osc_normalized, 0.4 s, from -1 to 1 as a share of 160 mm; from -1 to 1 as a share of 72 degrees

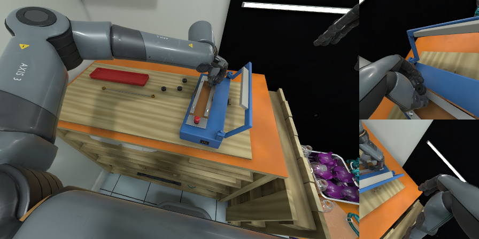R 522 -302 320, 0 0 -100, 97 26 0, 96, tips 17 -13 122, 29 106 123, 6 107 125, -18 107 121. L 628 -38 111, 0 1 -100, -78 62 1, 28, tips 16 -24 124, 26 -69 125, 6 -69 125, -13 -40 66. Base. Camera 123 15 482, 59 12 -80, 19 -98 0

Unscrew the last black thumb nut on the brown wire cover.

[0.000, 0.000, 0.000, 0.000, 0.000, 0.000, -1.00, 0.000, 0.000, 0.000, 0.000, 0.000, 0.000, 0.000, 0.000, 0.000, 0.000, 0.000, 0.000, 0.000, 0.000, 0.002, 0.002, -0.002, -0.475, 0.43, 0.000, -0.006, 0.000, 0.000, 0.000, 0.000, 0.000, 0.000, 0.000, 0.000, 0.000, 0.000, 0.000, 0.000, 0.000]
